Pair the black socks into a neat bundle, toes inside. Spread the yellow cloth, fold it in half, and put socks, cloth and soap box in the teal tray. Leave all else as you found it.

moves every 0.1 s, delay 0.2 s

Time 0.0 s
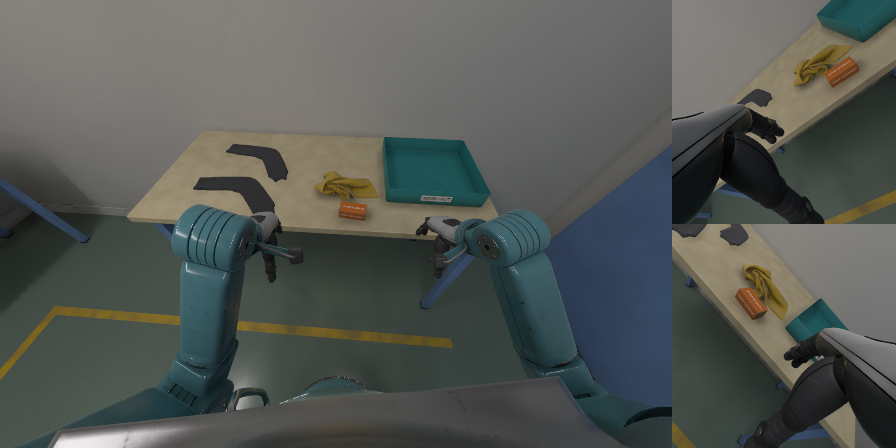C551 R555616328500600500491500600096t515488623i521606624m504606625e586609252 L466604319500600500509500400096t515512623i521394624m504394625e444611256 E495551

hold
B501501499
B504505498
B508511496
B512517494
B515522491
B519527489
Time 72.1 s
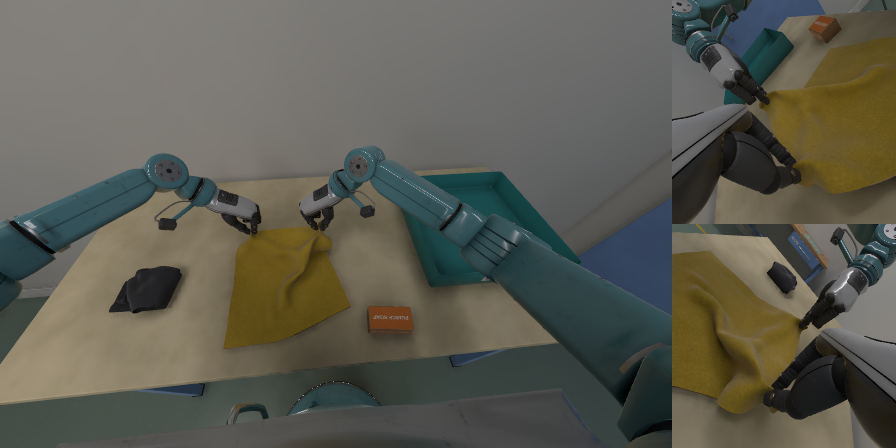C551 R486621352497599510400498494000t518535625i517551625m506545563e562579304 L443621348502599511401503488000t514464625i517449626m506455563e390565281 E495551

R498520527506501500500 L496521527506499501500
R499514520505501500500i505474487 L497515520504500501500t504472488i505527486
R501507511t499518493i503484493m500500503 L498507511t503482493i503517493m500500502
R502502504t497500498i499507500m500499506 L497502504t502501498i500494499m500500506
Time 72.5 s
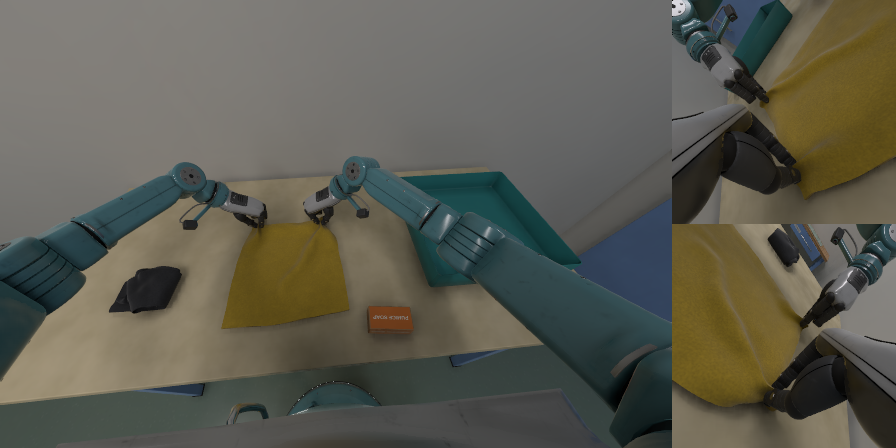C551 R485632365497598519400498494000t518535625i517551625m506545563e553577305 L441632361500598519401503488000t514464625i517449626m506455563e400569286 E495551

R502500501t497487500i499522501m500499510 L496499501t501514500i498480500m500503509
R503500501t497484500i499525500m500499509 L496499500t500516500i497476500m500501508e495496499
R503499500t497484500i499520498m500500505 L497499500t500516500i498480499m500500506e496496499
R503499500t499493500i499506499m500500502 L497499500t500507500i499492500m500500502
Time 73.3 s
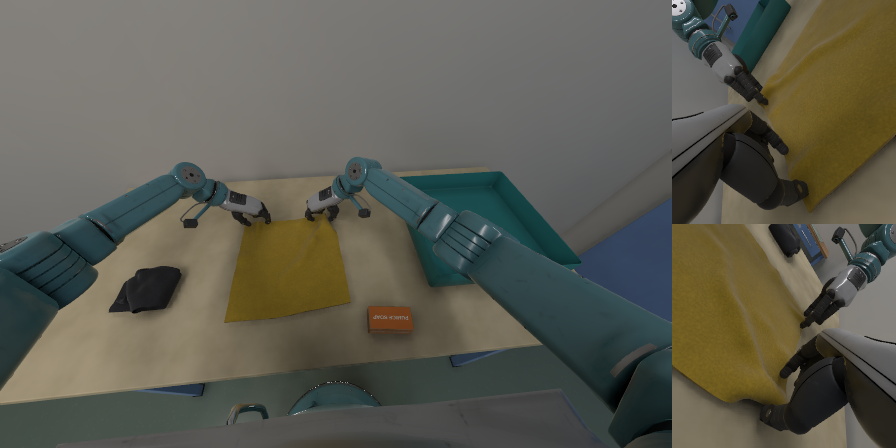C551 R488632368497598521400498494025t515519624i515575625m506543574e554577305 L438632363500598520401502488024t515481624i515425625m506457574e400568287 E495551

R503499500 L497500499
R503498500 L497498499
R502489500 L498489500
R501480500 L500480500501500500500
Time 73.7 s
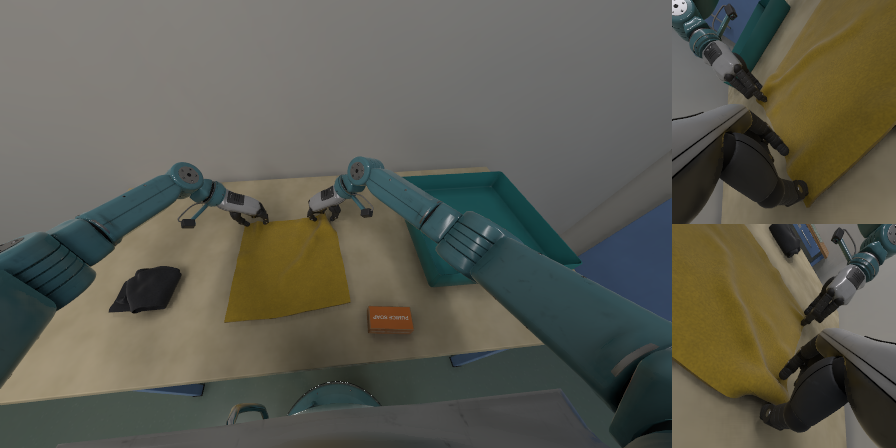C551 R489632367496598521400498494023t515520624i515574625m507543574e556578305 L437632363500598520401502488023t515480624i515426625m506457574e399568286 E495551

R500477500 L500477500
R500481500 L500480500
R500489500 L500489500
R500496500
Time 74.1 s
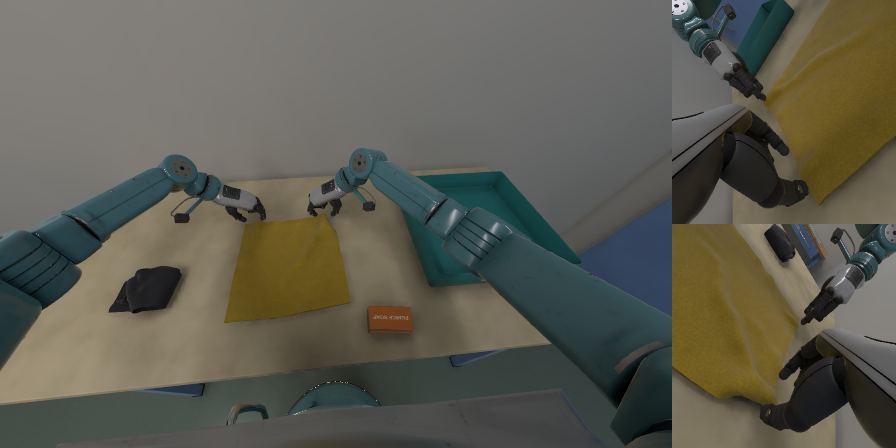C551 R489624367496598521400498494023t515520624i515574625m507543574e558575306 L437624363500598522401502488023t515480624i515426625m506457574e396565285 E495551

hold
hold
hold
R499508503500495500500t500502500i500498500 L503507502495500499500
R499517505500491500500t500503500i500497500 L507515502490501499500
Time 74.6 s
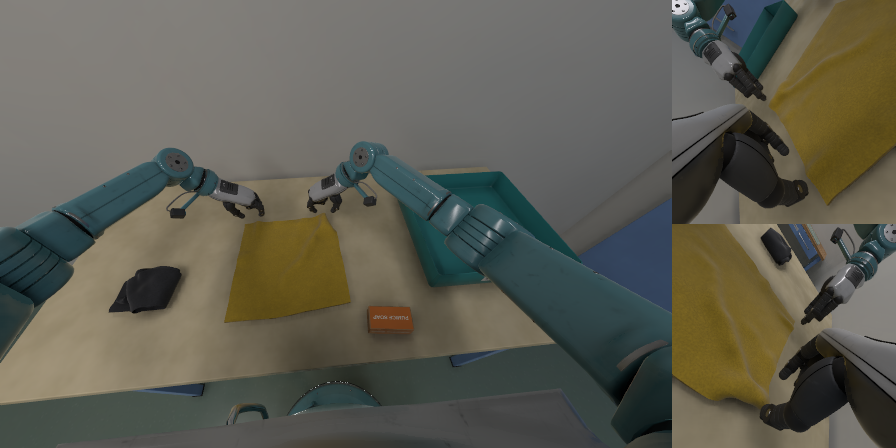C551 R489622367497598521400498494023t515520624i515574625m507543574e559575306 L437623363500598521401503488023t515480624i515426625m506457574e396565285 E495551

R500521505500492500500t501511498i502489498m500500498 L507519502490501499500
R500520504500494500500t500501500i500499500m500500501 L505519501492501499500
R500516502500496500500t501509498i501491498m500500499 L503516500
R500513500t499498501i499502501m500500501 L501513500t500498500i500503500
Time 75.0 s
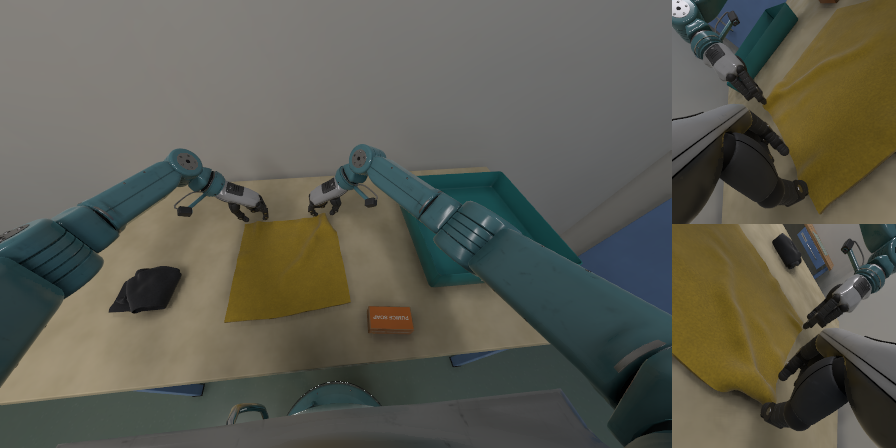C551 R489629369494598520401497484014t515526624i516567624m507543573e550573307 L439629363502600509401503489023t515480624i515426625m506457574e407566292 E495551

R499508500t500502501i500498501 L500508500t500496500i500505500
R498503500t499500501i499500501 L502502501t500496500i500505500
R498501500t500504501i500498501 L503501501t500496500i500505500
R498501500t500505500i500496500 L503501501t500496500i500506500
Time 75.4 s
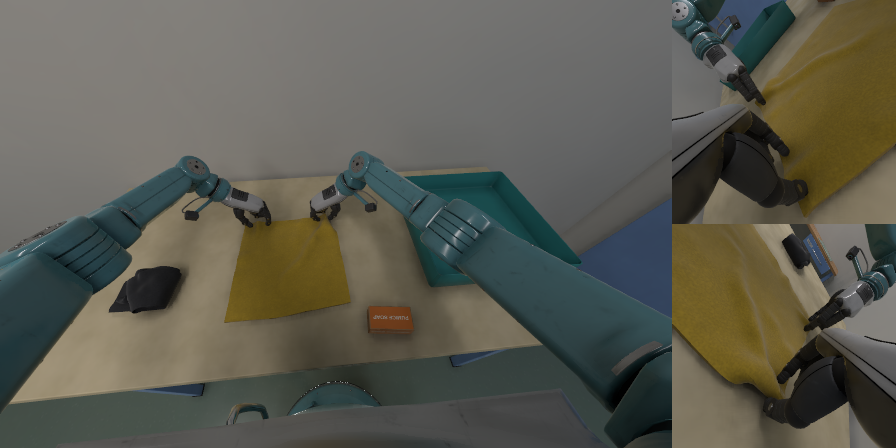C551 R489634370493598520402497482012t515527624i516566625m507543574e547572307 L440633363502600507401503489020t515478624i515429626m506457574e410568293 E495551

R498501500t500505500 L503501500t500496500
R497501500t500506499i500496500 L503501500t500496500i500506500
R498501500t500505500i500496501 L502501500t500495500i500506500
R498501500t500505500 L503501501t500495500i500506500
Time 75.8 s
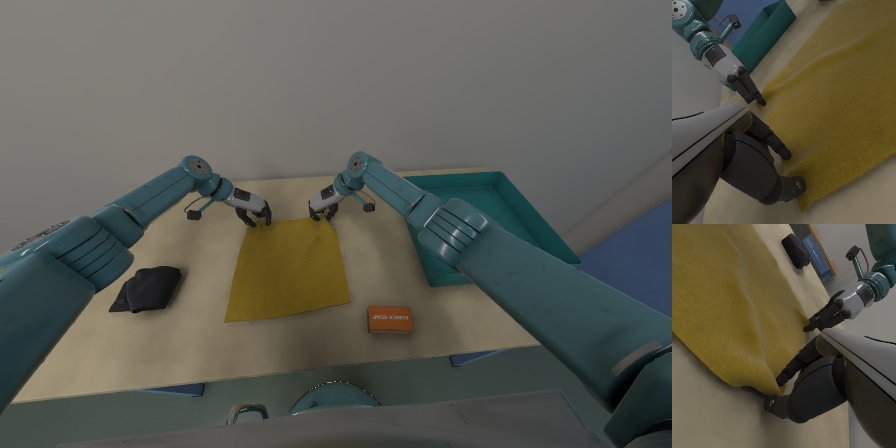C551 R488633369494598520402497482005t515532625i516561625m507543574e546572307 L441633363502600507401503489013t515474624i515435626m506457574e410568293 E495551

R498502500t500504500i500495500 L503501501t500495500i501506500
R498502500t500505500i501494500 L503501501t500495500i501507500
R498502500t500506500i501494500 L503501500t500495500i501507500
R498502499t501507500i501493499 L503501500t500494500i501507499
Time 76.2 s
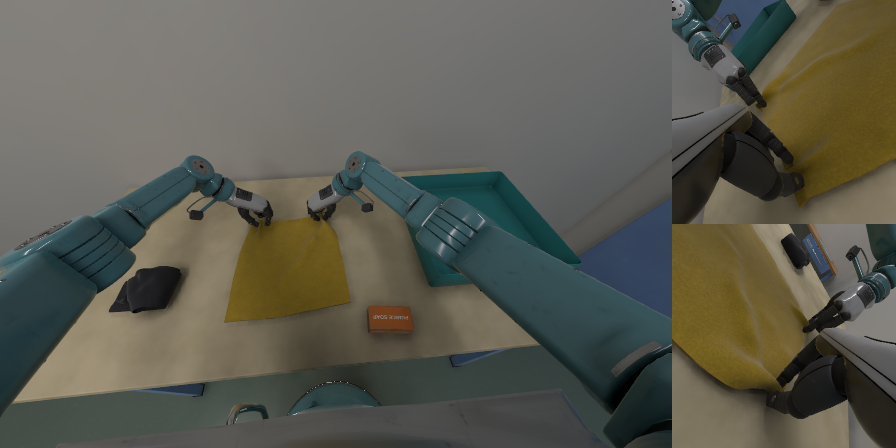C551 R486633369493598520402497482000t515536625i516556626m507543574e545572307 L442633363502600507401503489005t515470625i516441626m506457574e411568293 E495551

R498502499t501504499i501493498 L502501500t500494499i501508498
R498502499500500500500t501515495i502487496m500500499 L503501501t501493499i501508498
R498502500t503525490i504478491m500500497 Lt501493499
Rt504533486i506472486 Lt501497499i500501499
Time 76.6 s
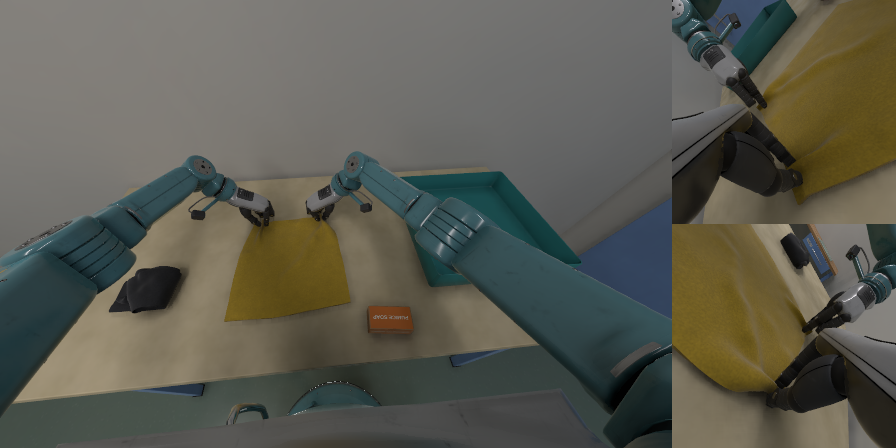C551 R486633369494598520402497482000t514535626i516553626m507543574e545572307 L443633363502600507401503489000t514466625i516448626m506457574e411568293 E495551

Rm500500497 Lt502487496i502511496m500500498
Rm500500497 Lt503477492i504521491m500500497
Rm500500497 Lt504471488i506528487m500500497
R500501499m500500497 L500500500m500500497
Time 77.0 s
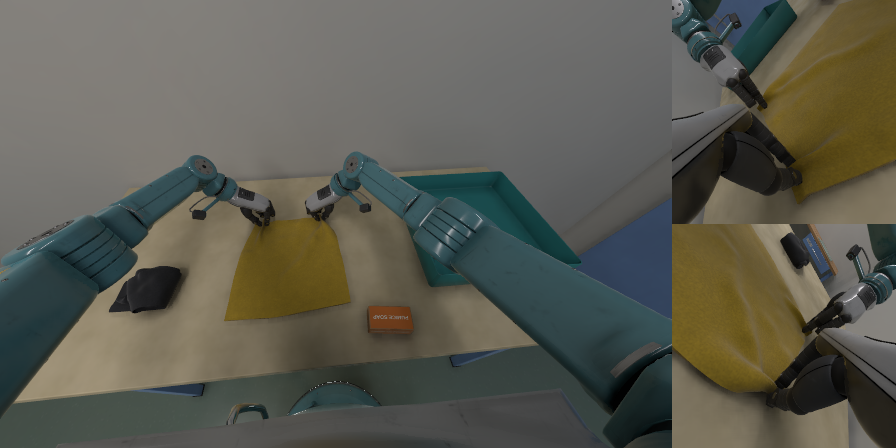C551 R486633369494598520402497482000t515536626i516552626m507543570e545572307 L443633364502600507401503489000t515465625i517448626m506457573e412568293 E495551

R500495499m500500497 L500495499m500500497
R500489498m500500497 L500488499t503469487i505527486m500500497
R500485498m500500497 L500484499m500500497
R500486499 L500486499m500500497e491491499
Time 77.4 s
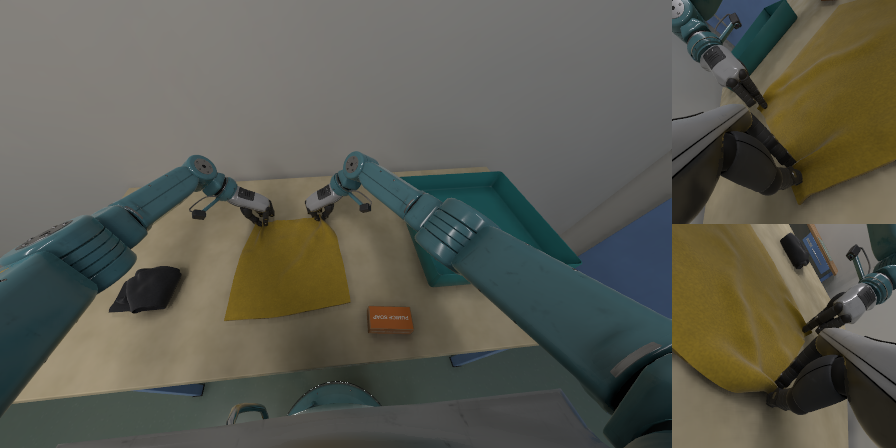C551 R486632369494598520402497482000t515537626i516552626m507543567e547572307 L444632363502600507401503489000t515466625i517450625m506457570e409567293 E495551

R500492500m500501498 L500492499m500500497
L500497500499500500500m500500497
R500500500 L500500500m500500497
Rm500501499 L500500500m500499498
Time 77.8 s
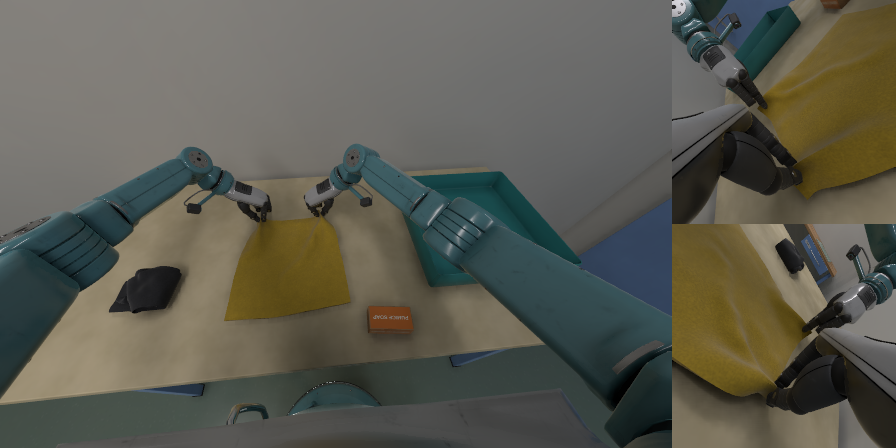C551 R486627369494598520402497482000t515537626i516552626m507544564e549572307 L444627363502600507401503489000t515466625i517450625m506456566e407565293 E495551

Lm500499498
Lm500499499
hold
hold
hold
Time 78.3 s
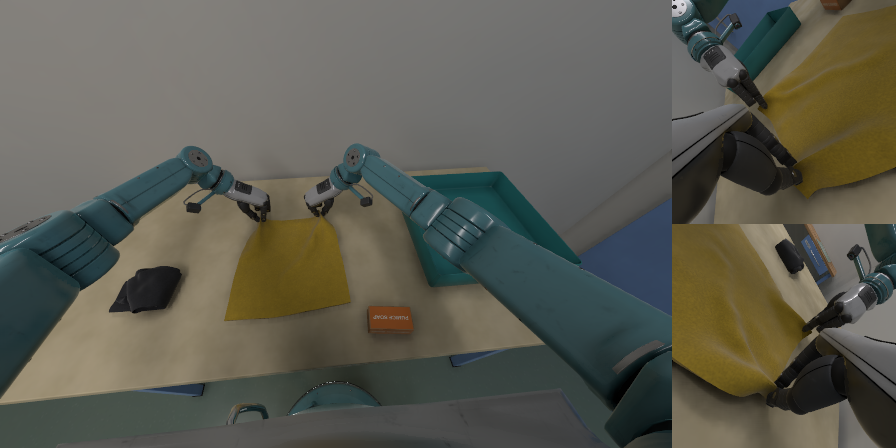C551 R486627368494598520402497482000t515537626i516552626m507545563e549572307 L443627363502600507401503489000t515466625i517450625m506455563e407565293 E495551

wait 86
Li505527486
hold
hold
hold
hold
hold
hold
hold
hold
hold
hold
hold
hold
hold
hold
hold
hold
hold
hold
hold
hold
hold
hold
hold
hold
hold
hold
hold
hold
hold
hold
hold
hold
hold
hold
R501489492504501500500e523508500 L500489493505499501500
R501479484507501501500e541513496 L501479484509499501500
R502474474510501502500 L502473474512499502500
R502473469511501502500 L503472468513499502500
R503475463512500502500 L503475462514500501500
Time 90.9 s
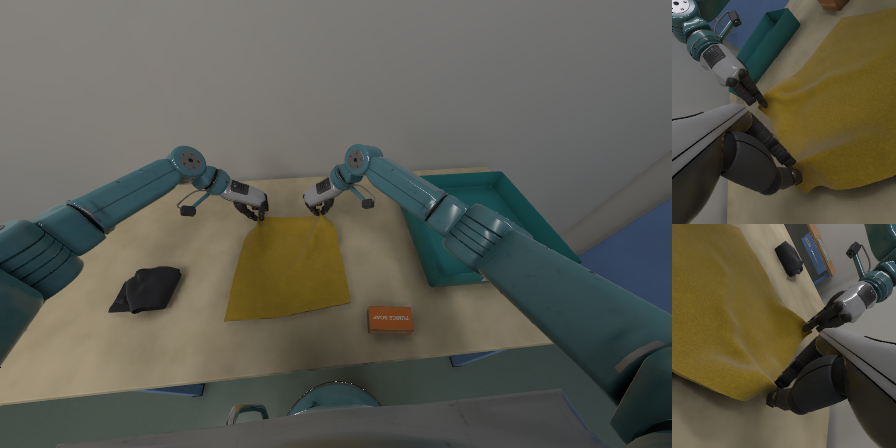C551 R486620363493595529401498483000t515537626i516552626m507545563e562576306 L444620357499598518401502488000t515466625i517450625m506455563e393563284 E495551

R503478457512500502500 L504479457515500501500
R503484453513501502500 L504484452516499502500
R503491451513501502500 L505490450516499502500
R503499450513501502500 L506499450515500501500
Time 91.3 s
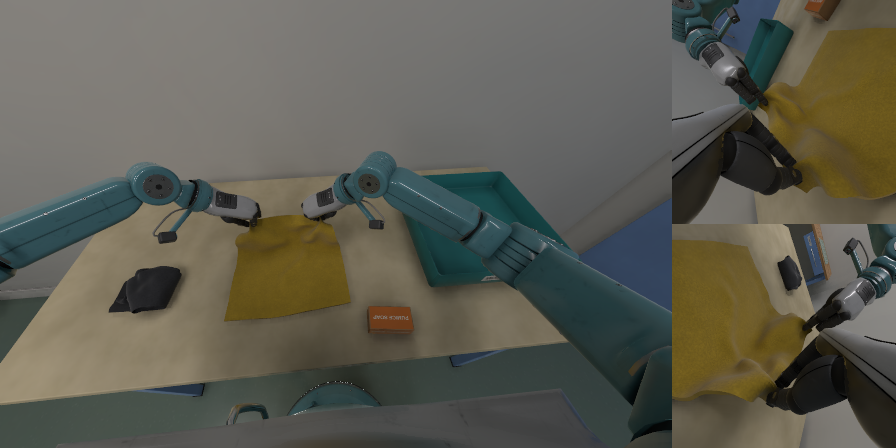C551 R488611346491588547401499484000t515537626i516552626m507545563e578582299 L445610340495592540401501486000t515466625i517450625m506455563e377558267 E495551

R503505451513501502500 L506506450515500502500
R503512454513501502500 L505513453515499502500
R503518458512501502500 L504518457515499502500
R502523463512501501500 L503522462514500502500
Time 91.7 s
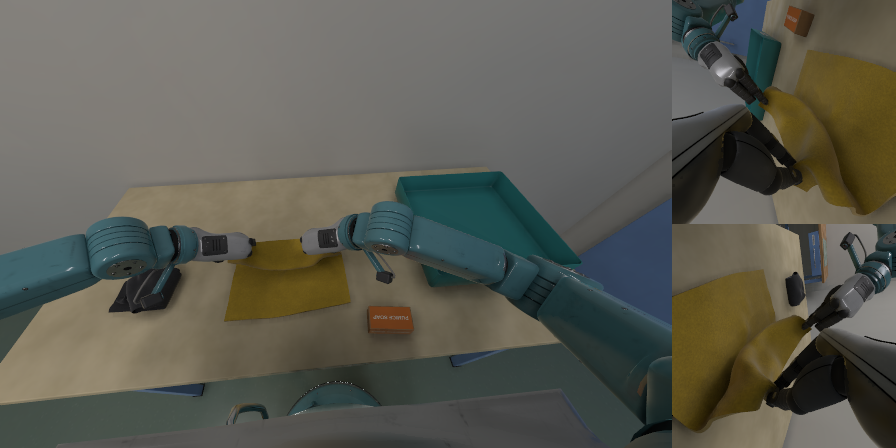C551 R489612326490577563401498486000t515537626i516552626m507545563e586591288 L447612320492580559401501485000t515466625i517450625m506455563e369559249 E495551

R502526468511501501500 L503525468514500502500
R502525474510501501500 L503525475513499501500
R502522481508500501500 L502522482510499501500
R501516489506500501500 L501516488507500501500
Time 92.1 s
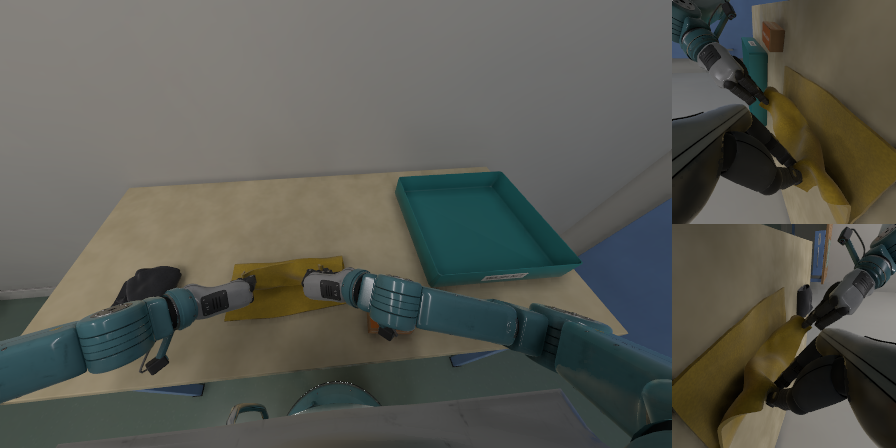C551 R490622312489566575401498487000t515537626i516552626m507545563e589601272 L448621306490567574401502485000t515466625i517450625m506455563e369566236 E495551

R500508495 L500508495
L500502499501500501500
R500500501
L500500500
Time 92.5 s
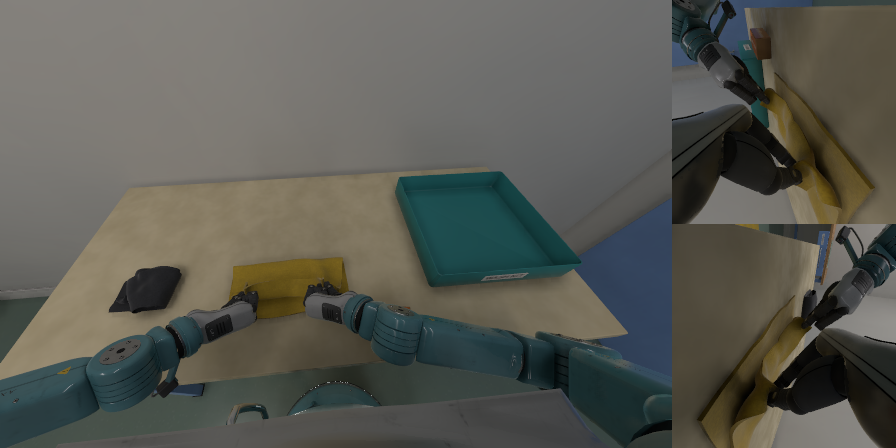C551 R490626309489561578401498487000t515537626i516552626m507545563e590603266 L449625303489562578401502485000t515466625i517450625m506455563e370569233 E495551

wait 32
R501500500t503527489i504477489m500499501 L499500500t503474490i504522489m500500501
R503500500t501510495i501494496m500499505 L497500500t501489496i501504497m500501505
R503500500t501492499i499513500m500499507 L497500499t501506499i499485500m500502508
R503500500t500486499i498519500m500498508 L497500499t500512500i498478501m500500506
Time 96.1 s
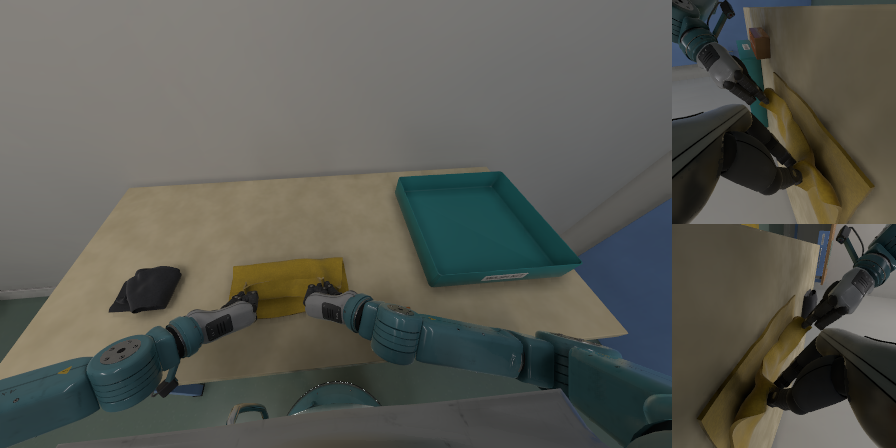C551 R491626309489561578401498487000t515537626i517552626m507545563e591603266 L448625303489562578401502485000t515465625i517450625m506455563e369569233 E495551

R503500501t501484499i499518499m500500504 L497500500t500515500i498480499m500499505
R503500501t500490500i499510500m500500502 L497500500t500509500i499489500m500499503
R503500500t500497500i500502500m500500502 L497500500t500503500i500498500
R503500500m500500502 L497500500i500502500m500500502
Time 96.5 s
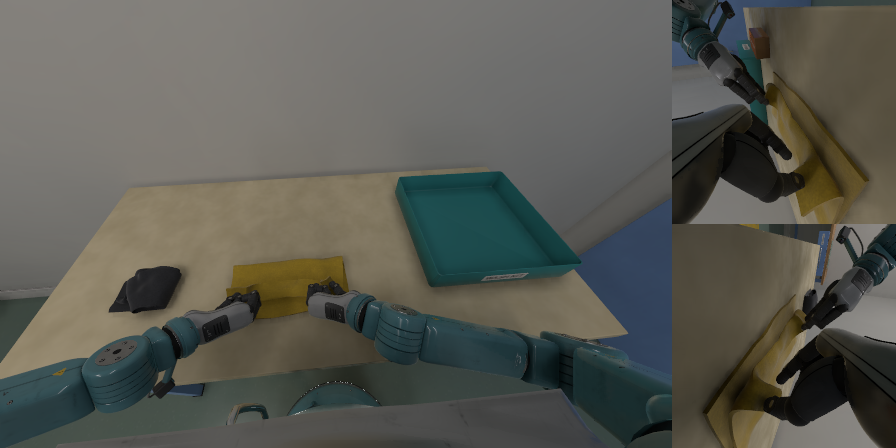C551 R492626310489561578401498487018t515524624i515570625m507543571e592602266 L447625303489562578401502485018t515476624i515429625m506456571e369567232 E495551

R503500500m500500502 L497500500t500499500i500502500
R503500500499500500500m499500502 L497500499499500500500
R502499495494502499500 L499499494494498498500m500501501
R502498490489503499500 L501498490489497496500
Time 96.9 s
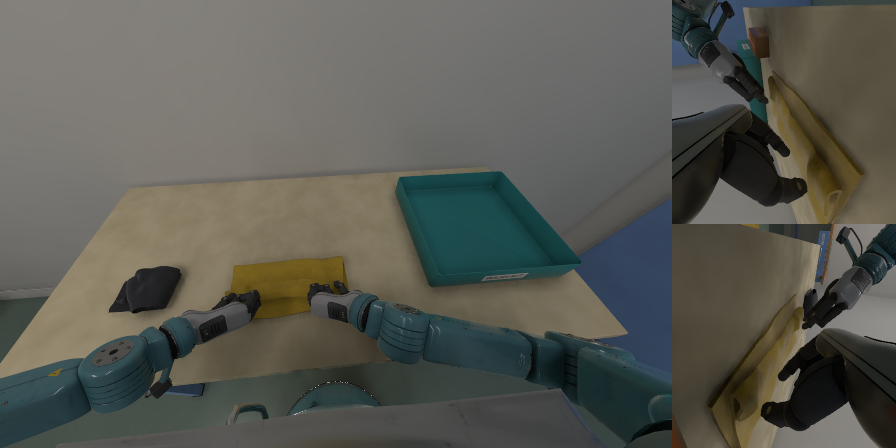C551 R494626310489562578401498487019t515523624i515571626m507543573e593602266 L446625303489562578401502485019t515477624i515429625m506456573e368566231 E495551

R501497488487504500500 L501497488488499493500
R501497489487504500500 L501498488488501491500
R501497490487504499500 L501497490487502491500
R501495491488503499500 L500495492487502492500
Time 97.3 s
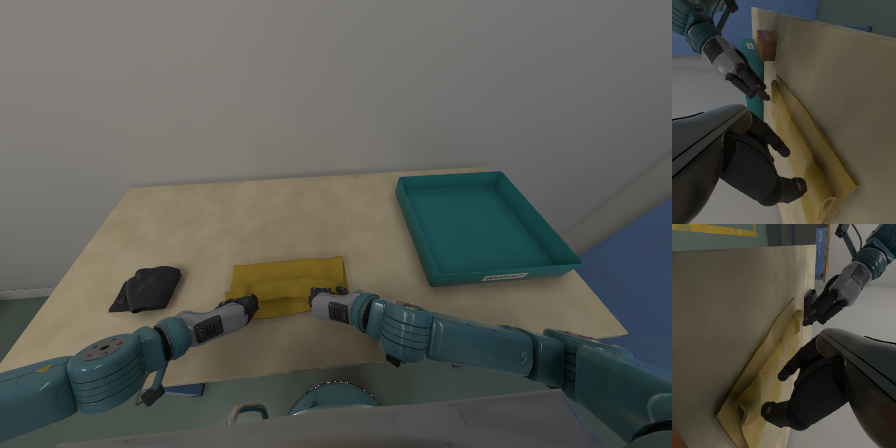C551 R494626305492573568400497492019t515523624i515571626m506543574e592602267 L446625298493573568402507482018t515477624i515429625m506457574e367561231 E495551

R501494493489503500500 L500493494486502493500
R501492495490503500500 L500492496485501495500
R500491498490503499500 L500490499485500497500
R499490501490504499500 L500490501485498498500
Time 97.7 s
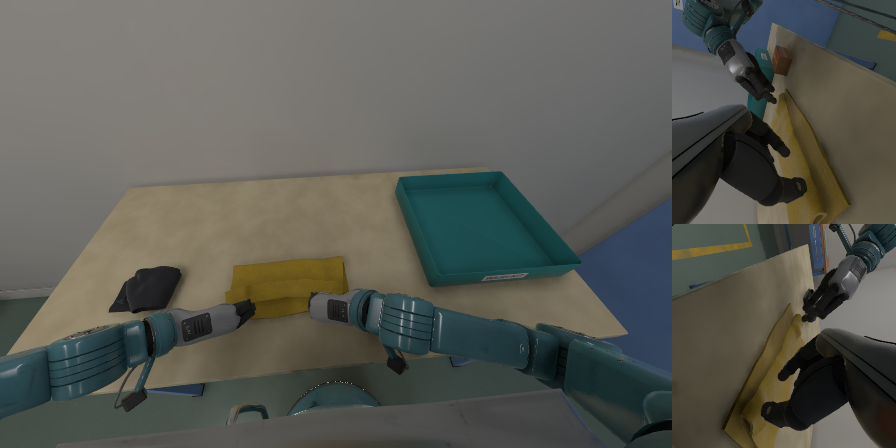C551 R495624301496584555400497497019t515523624i515571626m506543574e589602270 L446623295503585552403514482018t515477624i515429625m506457574e365554233 E495551

R499490507491508501500 L500490506487493497500
R498491511493513503500 L500492511491487496500
R498493514494516503500 L499493515493484497500
R497494515494516503500 L498494516494483498500
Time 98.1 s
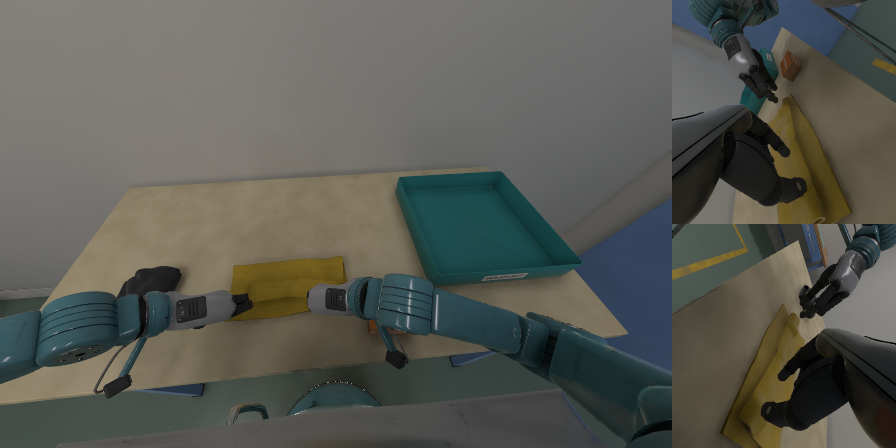C551 R495620302500590543400497507019t515523624i515571626m506543574e584602273 L446619296504594535405514473018t515477624i515429625m506457574e365553236 E495551

R497496516494516503500 L499495516495483499500
R498497516494515503500 L499497515495483499500
R498497516495515502500 L499497516496483499500e504508512
R498498516495515502500 L498498517496483498500e506508514
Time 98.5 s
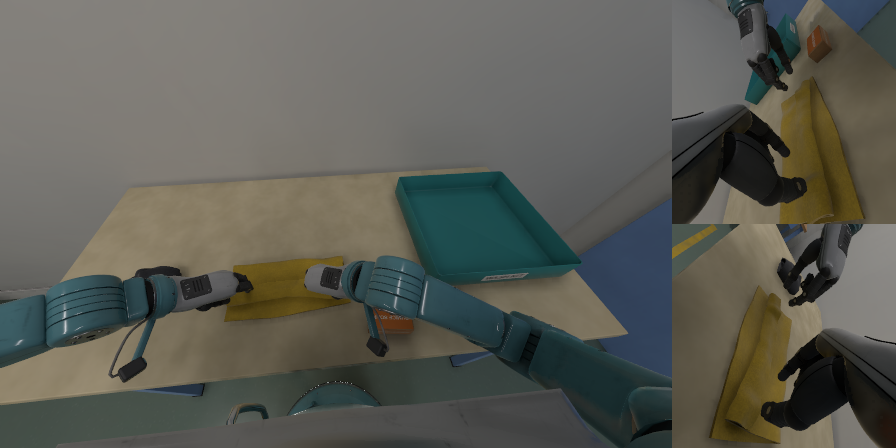C551 R494618308505594534405494531019t515523624i515571626m506543574e577605274 L446617302499596527415513449018t515477624i515429625m506457574e367557240 E495551

R498499516494515503500 L498500517495483498500
R498500517494516503500 L499501517495483498500
R498501517494516503500 L499501517495483498500
R498502516494516503500 L499502516495483498500
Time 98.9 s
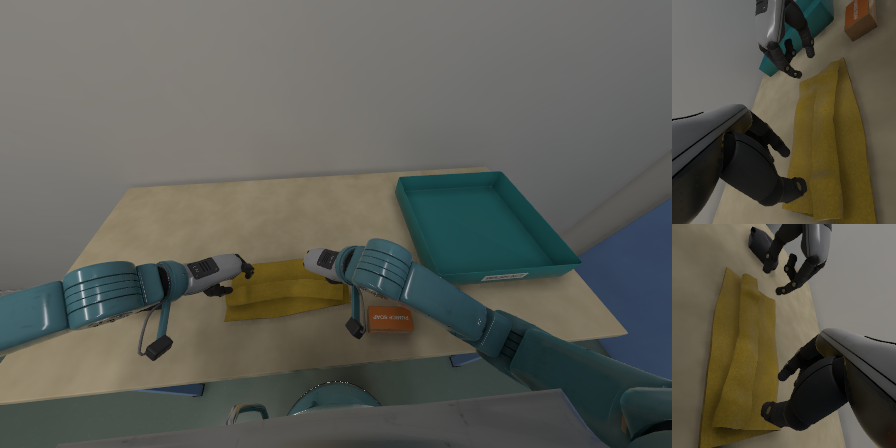C551 R493617315508597523415494552019t515523624i515571626m506543574e570606274 L445617309496598519431511428018t515477624i515429625m506457574e369561246 E495551

R499502516495516503500e489498506 L499502516495483498500
R498503516495515503500e494494511 L499503517495484498500
R499503516494515503500e496492514 L498503517495484498500
R499503516494515503500e496492514 L498503517495483498500
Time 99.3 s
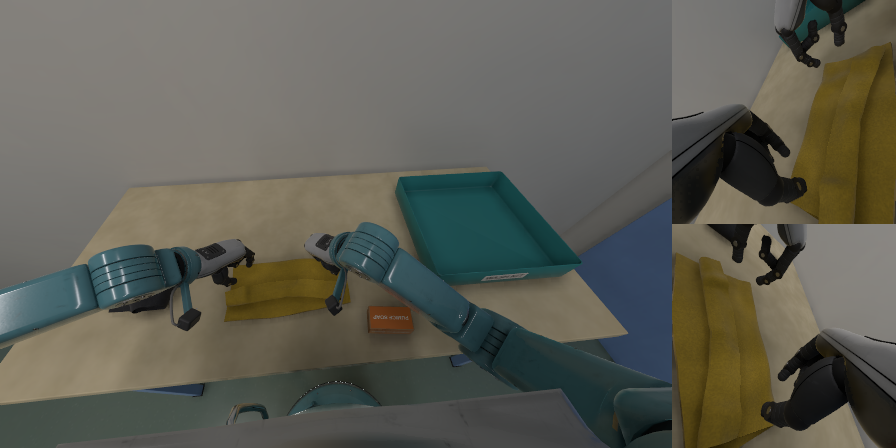C551 R492618322508599513430496571019t515523624i515571626m506543574e565605277 L444618316495599510452506413018t515477624i515429625m506457574e373566252 E495551

R498503516494515503500e496491514 L498504516495483499500
R498503516494516503500e495491514 L499504516495483499500
R499503516494516503500e495491514 L499503517495483498500
R499503515495514503500e496491512 L498503516495485498500
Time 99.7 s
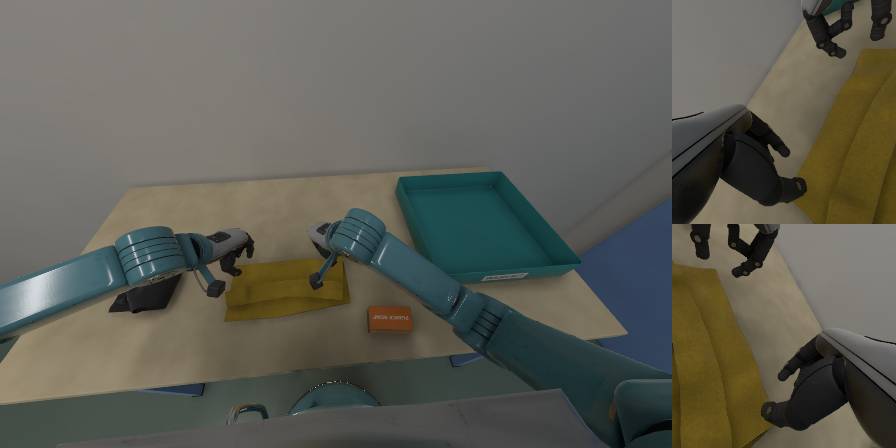C551 R492620328505600502448501585019t515523624i515571626m506543574e563601283 L443619322497600501475500403018t515477624i515429625m506457574e378571259 E495551

R500502509497509502500e498494507 L499502509497491499500
R500501503 L500500503
R500500500
L500500500500500500500
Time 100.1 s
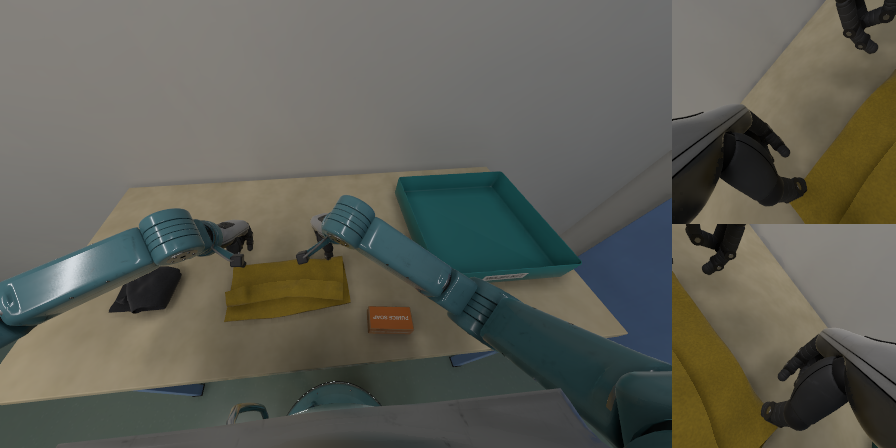C551 R491621333502600495463505593019t515523624i515571626m506543574e562599286 L443620327500600494492494400018t515477624i515429625m506457574e381573263 E495551

R500501499t500502500i500498500 L500502500
R502509494503502500500t500504499i500495499m500501500 L500511501
R503517489505505501500t500501500i500498500 L500520502
R503521487505505502500 L500525501
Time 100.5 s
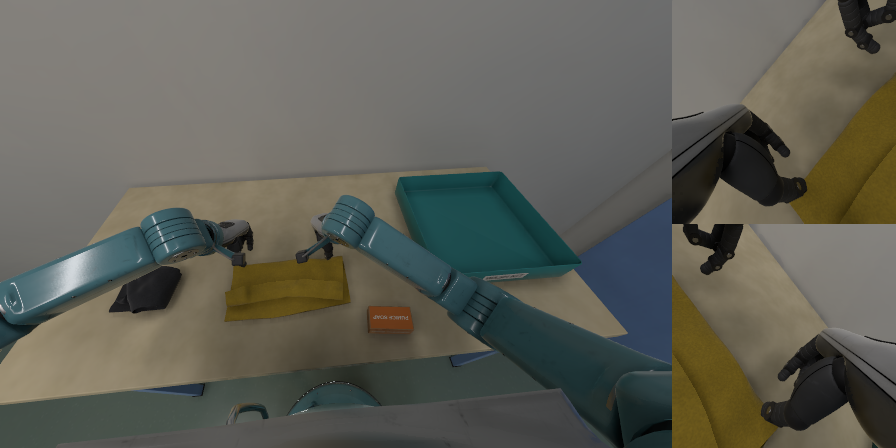C551 R491621333501600496463505593018t515524624i515570626m506543574e563600285 L443621328500600494492494400018t515477624i515429625m506457574e381574263 E495551

R502521489504504501500 L500525501
R502519494503503500500 L500521501
R501515498t500502500i500496500 L500516500t500498500i500502500
R500508500t500504500i500494500 L500508499t500495500i500505500
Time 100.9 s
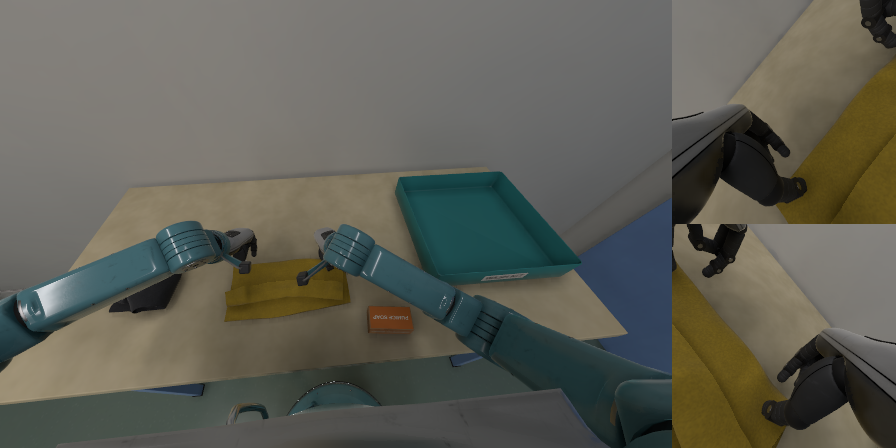C551 R492630328500600502470498595017t515524624i516569626m506544574e566604278 L443631328500600494492494400018t515477624i515429625m506457574e383578262 E495551

R500503501t500504500i500494500 L499503498
R499502503t500504500i500494500 L499503497i500505500
R499502504t500505500i500494500 L499503498t501495500i500505500
R499501503i500493500 L499503498i500505500
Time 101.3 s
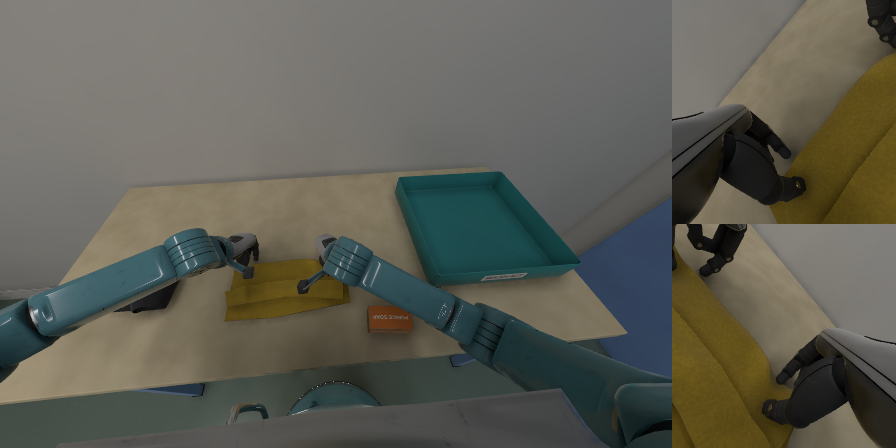C551 R492633328500600503470497595012t515527624i516564626m506544574e566605278 L443634328500600494492494400014t515474624i515433625m506457574e383578261 E495551

R499501503t500505500i500493500 L499503497t500496500i500505500
R499502503t500506500i501492500 L499503497t500495500i500505500
R499502504t500507500i501492499 L499503497i500505500
Rt500507499i501492498 L499503497t501495500i501506500
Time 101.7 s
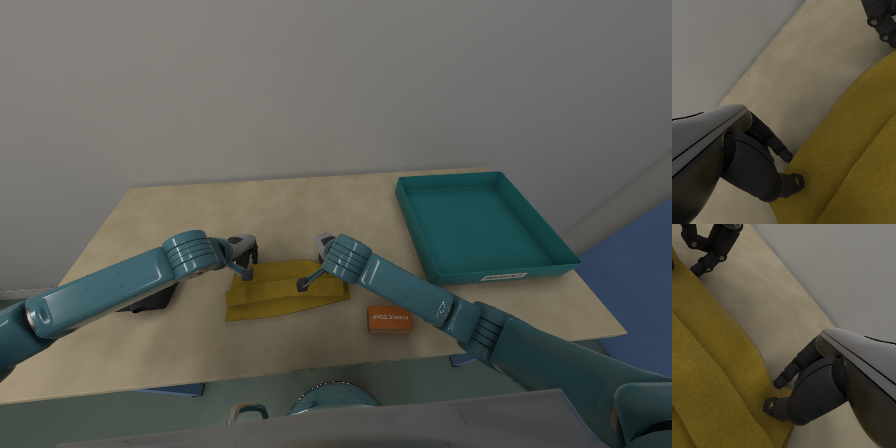C551 R492633329500600503470497595007t515529625i516558627m506544574e565605278 L443634327500600494492494400007t515470624i516439626m506457574e383578261 E495551

R500502503i501492498 L499503497t501495500i501506500
R500502504t501514496i502487495m500500499 L499503497t501495500i501506500
Rt503525491i505477490m500500497 L499504497t501495500i501506499
R500502503t504533485i506469483 Lt500494500i501507499
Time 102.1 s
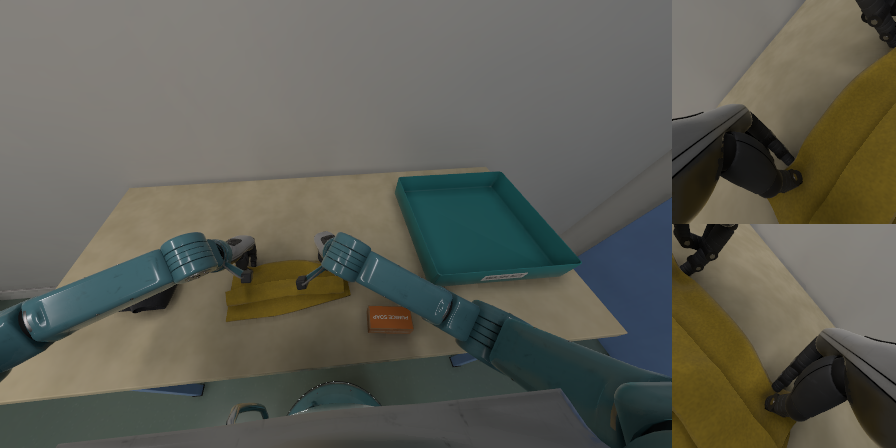C551 R492633330500600503470497595001t514532625i516552626m506544574e565604279 L443633326500600495492495400000t515466625i516445626m506457574e382578260 E495551

Rm500500497 L499504498500500500500t500497499i500503499
Rt504533485i506470483m501500497 Lt501487496i502515495m500500499
Rm501500497 Lt503475490i505526488m500500497
Rm500500497 Lt504466484i507533482
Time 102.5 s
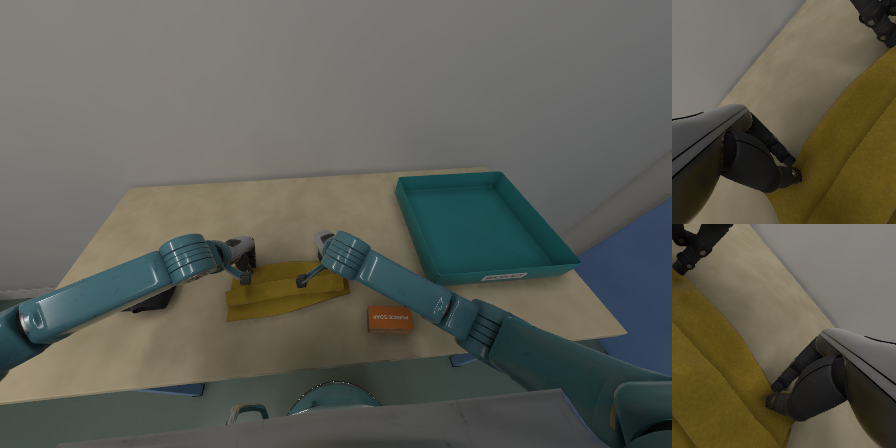C551 R491633331500600503470497595000t515534625i517550625m506544571e565604279 L443633326500600495492495400000t515465625i516447626m506457574e382578260 E495551

R500500500m500500497 L499502498m500500497
R500491498i506469483m500500497 L500494496m500500497
R501481497m500500497 L500484495m500500497e495491502
R501477496m500500497 L500477495m500500497
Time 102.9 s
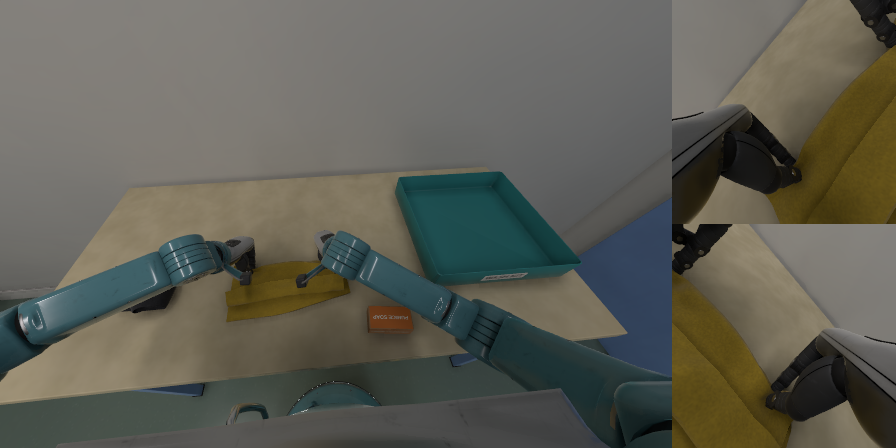C551 R492632331500600503470497595000t515534625i517550625m506544567e564604279 L443633325500600495492495400000t515464625i517449626m506457571e381578259 E495551

R500479495t504535485i506469482 L500478496m500500497
R500487497m500501498 L500487498t504468485m500500497
Lm500500497
L500500500m500500497
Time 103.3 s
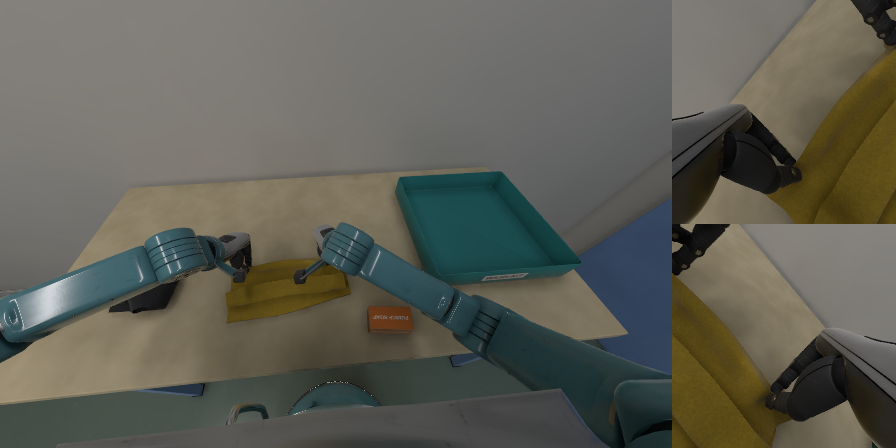C551 R492623329500600503470497595000t515534625i517550625m506544564e563603281 L443625323500600495492495400000t515463625i517449626m506457567e380574260 E495551

Lm500499498
hold
Lm500499499
Lm500499499
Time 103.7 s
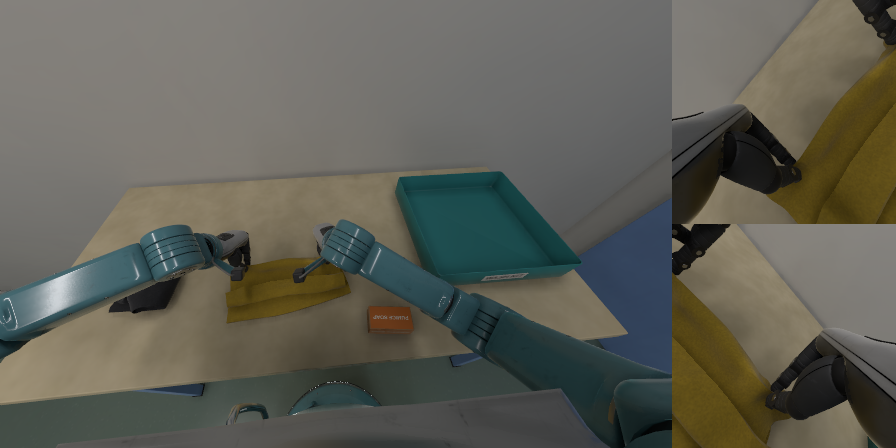C551 R492623329500600503470497595000t515534625i517550625m506545563e563603281 L443624323500600495492495400000t515463625i517449626m506456564e380574260 E495551

hold
hold
hold
hold
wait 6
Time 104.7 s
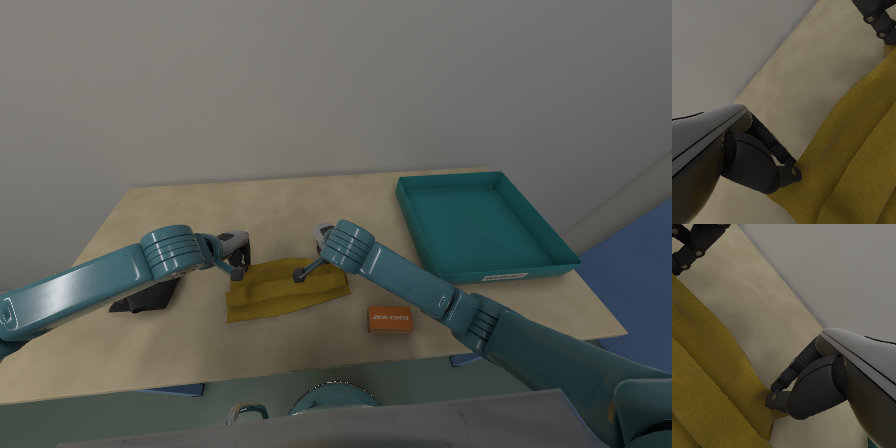C551 R492623329500600503470497595000t515534625i517550625m506545563e563603281 L443624323500600495492495400000t515463625i517449626m506455563e380574260 E495551

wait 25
R499487494495500499500e495495509 L501487494496500500500
R499474487491499498500e492486520 L502473487493501501500
R500465482489499497500e493477530 L502464483491502501500
R502463479487499495500e493470534 L503462480489502501500
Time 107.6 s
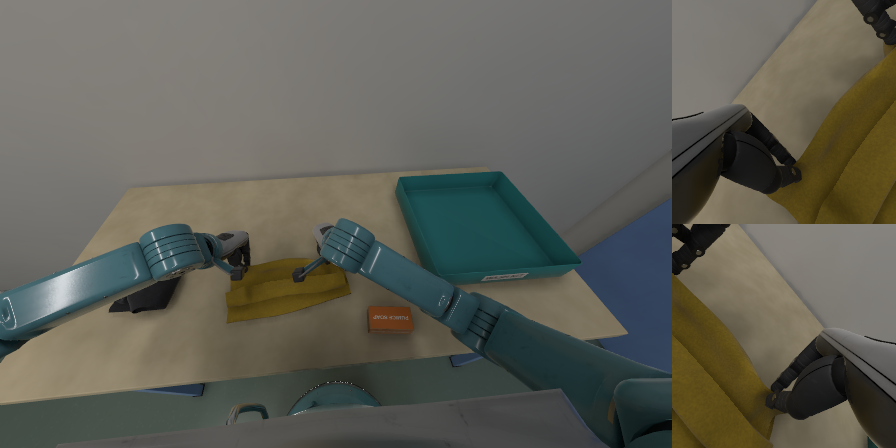C551 R492619327501600499470502595000t515534625i517550625m506545563e562600285 L443620321500600491492491401000t515463625i517449626m506455563e379572261 E495551

R501463477486498495500e495463537 L503461478488502501500
R501464476486498496500e502449543 L503462476489502501500
R502466474487499496500e506442542 L503465474489502502500
R504469474488499495500e504446532 L503468474490501502500
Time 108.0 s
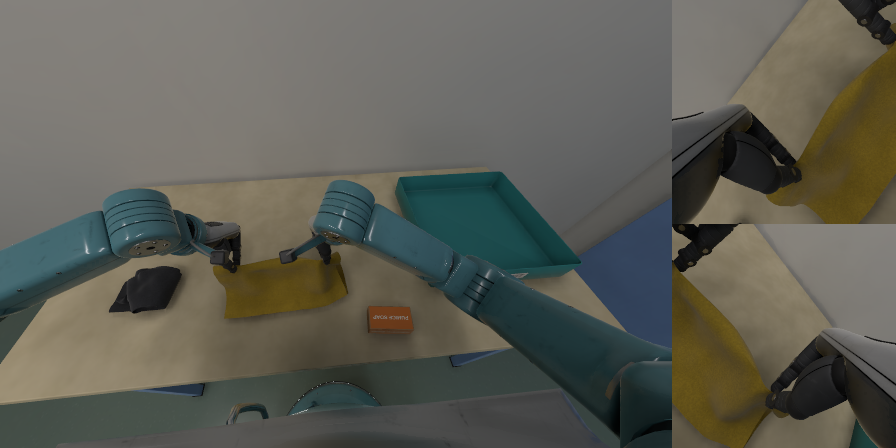C551 R492604317506598481468520593000t515534625i517550625m506545563e561585301 L444605312498597477490477403000t515463625i517449626m506455563e378565266 E495551

R503474476492500497500e501460520 L502473477494501501500
R502480480496500499500e500472511 L501480481497500500500e497486503
R501489488e500485506 L501489489e497489501
L501496496
